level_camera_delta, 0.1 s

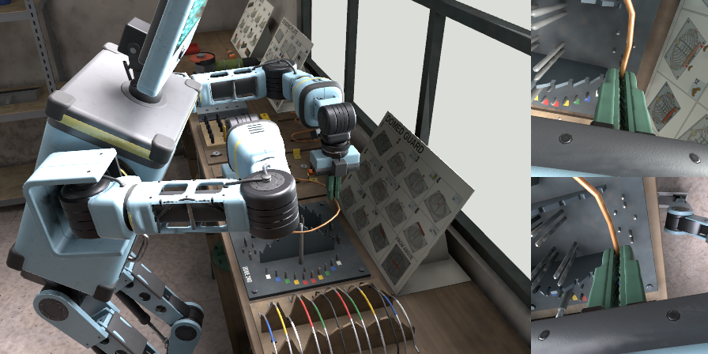R -67 730 1057, 1 100 0, -97 1 -24, 4. L 141 732 1109, -1 100 0, 97 1 23, 4. Base. Camera 868, -2 52 85, 100 4 0

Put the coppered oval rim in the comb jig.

R499536500500500500496 L500535500500500500496 B500500500
